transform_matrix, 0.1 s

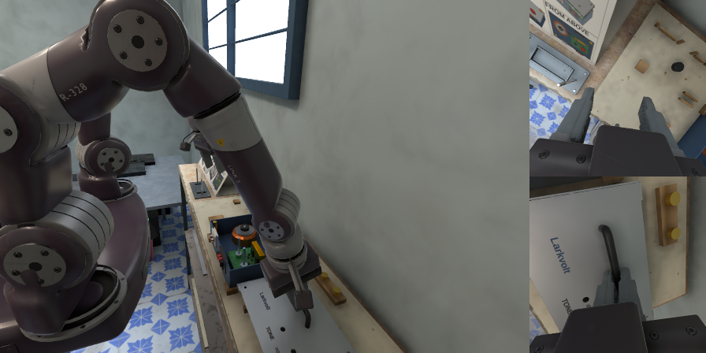R 420 -230 922, 31 6 -95, 95 -2 31, 9. L 373 329 1007, 28 14 -95, 42 -91 -1, 60. Base. Camera 196 -556 1336, 36 85 -38, 93 -37 5
right matrix: 0.001 0.951 0.308 0.420 0.998 -0.020 0.058 -0.230 0.061 0.308 -0.949 0.922; gripper: 0.009
left matrix: 0.864 0.418 0.282 0.373 0.395 -0.908 0.137 0.329 0.313 -0.007 -0.950 1.007; gripper: 0.060
base: 0.000 0.000 0.000

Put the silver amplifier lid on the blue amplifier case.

right matrix: -0.003 0.953 0.304 0.420 0.998 -0.015 0.059 -0.215 0.061 0.304 -0.951 0.965; gripper: 0.000
left matrix: 0.863 0.418 0.283 0.372 0.395 -0.909 0.137 0.329 0.314 -0.007 -0.949 1.007
